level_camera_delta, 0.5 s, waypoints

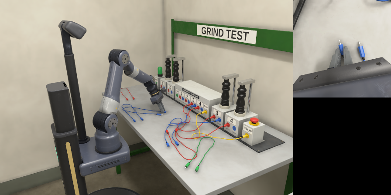R 78 715 1557, 39 91 -16, -36 -1 -93, 11. Base. Camera 1581, -2 37 93, 100 5 0

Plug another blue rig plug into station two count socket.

R501441525500480500489 B500500500
